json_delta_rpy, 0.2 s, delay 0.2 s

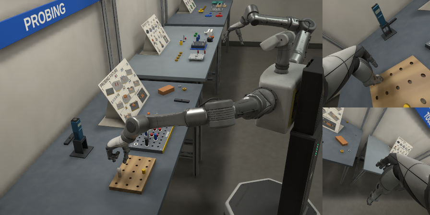R 508 -442 298, 0 0 -100, 100 0 0, 104, tips 9 -10 133, 25 112 135, 7 113 135, -11 113 131. L 510 737 98, 0 0 -100, -93 -37 0, 19, tips 15 -26 134, 16 -76 136, 7 -47 80, -11 -43 71. Base. Camera -357 1548 1000, 53 -70 -48, -81 -58 -5

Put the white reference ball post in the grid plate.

{"left": {"position": {"x": -0.7, "y": 0.9, "z": -8.2}}}
